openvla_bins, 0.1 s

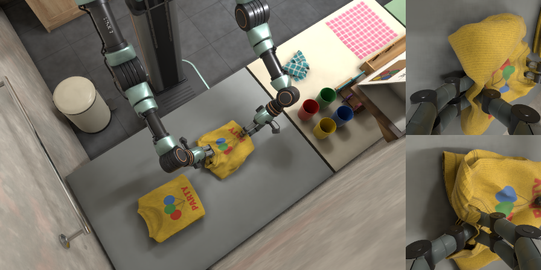R 18 79 1187, 49 -1 87, 70 -59 -40, 0, tips 0 -5 143, 12 8 146, -12 7 144. L 168 -6 1220, -59 57 57, -62 13 -77, 0, tips 0 8 147, 12 -6 148, -12 -6 149. Base. Camera 1197, 1 -33 -94

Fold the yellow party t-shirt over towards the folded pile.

128 129 131 128 128 128 0 128 128 128 128 128 128 128 128 128 129 128 131 128 128 128 0 128 128 128 128 128 128 128 128 128 128 128 128
